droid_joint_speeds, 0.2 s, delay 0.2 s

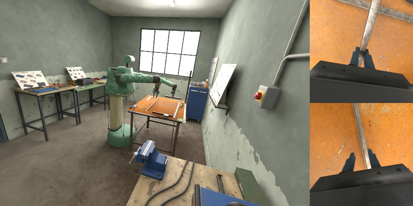R joints 98 1 -109 109 -83 91 15, 528 165 119, 0 -38 -92, -100 0 0, 39. L joints 82 55 -89 97 84 -85 43, 810 363 120, -1 0 -100, 0 -100 0, 15. Torso joints 661. Base. Camera 1075 -1924 736, -24 92 -32, 96 28 9

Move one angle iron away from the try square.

[-0.19, 0.23, -0.02, 0.15, -0.38, -0.45, 0.00, 0.68, -0.13, 0.30, -0.04, 0.08, -0.07, 0.16, -0.21, 1.00, 0.004, 0.000, 0.000, 0.00]
